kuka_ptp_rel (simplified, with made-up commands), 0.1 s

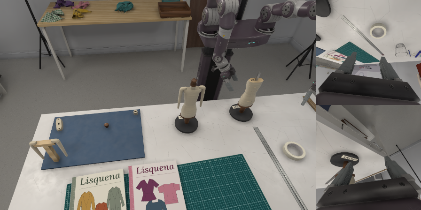R joints -4 0 94 86 -59 -37 9, 318 -56 109, 28 53 -80, -82 57 9, 92. L joints 9 60 -2 75 -121 -37 81, 670 171 247, 45 -45 -77, 69 72 -1, 69. Torso joints 872. Base. Camera 1248 -661 975, -68 9 -73, 12 99 1

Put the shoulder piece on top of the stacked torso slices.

R: PTP_REL {A1 1.79, A2 2.51, A3 -0.61, A4 1.23, A5 1.13, A6 -3.30, A7 -5.66}
L: PTP_REL {A1 0.01, A2 -0.12, A3 -0.06, A4 0.02, A5 -0.19, A6 -0.09, A7 0.23}
SET_torso({t1 -1.5})
